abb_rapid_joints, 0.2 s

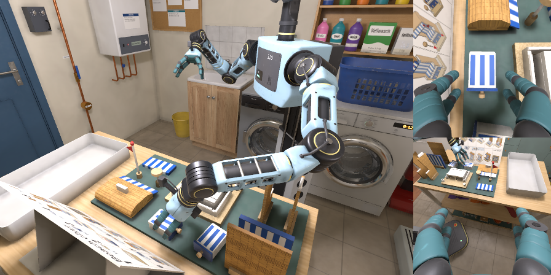R joints 6 49 26 129 -82 96 -116, 400 -250 324, 35 66 -67, 88 -47 0, 112, tips 19 -66 131, 19 66 131, -19 66 131, -19 -66 131. L joints 31 55 -29 73 -101 68 -136, 560 393 70, 34 -33 -88, -69 -72 0, 78, tips 19 47 131, 19 -47 131, -19 -47 131, -19 47 131. Torso joints 784. Base. Camera 556 846 600, -19 -84 -50, -98 22 0
T_ROB_R: MoveAbsJ [6.1,49.0,25.5,129.0,-82.5,96.1,-116.0], vmax, fine, tool0;
T_ROB_R: g_MoveTo 111.7;
T_ROB_R: Set_thumb [18.6,-65.9,131.2];
T_ROB_R: Set_index [18.6,65.7,131.2];
T_ROB_R: Set_middle [-18.6,65.7,131.2];
T_ROB_R: Set_ring [-18.6,-65.7,131.2];
T_ROB_L: MoveAbsJ [30.9,54.5,-28.6,73.4,-100.8,67.7,-135.9], vmax, fine, tool0;
T_ROB_L: g_MoveTo 77.8;
T_ROB_L: Set_thumb [18.6,46.9,131.0];
T_ROB_L: Set_index [18.6,-47.1,131.0];
T_ROB_L: Set_middle [-18.6,-47.1,131.0];
T_ROB_L: Set_ring [-18.6,46.8,131.3];
Set_torso [783.8];
Set_base [0.0,0.0,0.0];

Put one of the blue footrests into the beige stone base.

T_ROB_L: MoveAbsJ [32.3,50.5,-30.5,68.5,-102.6,65.6,-137.8], vmax, fine, tool0;
T_ROB_L: Set_thumb [18.6,47.0,131.0];
T_ROB_L: Set_index [18.6,-47.4,131.0];
T_ROB_L: Set_middle [-18.6,-47.4,131.0];
T_ROB_L: Set_ring [-18.6,47.5,131.0];
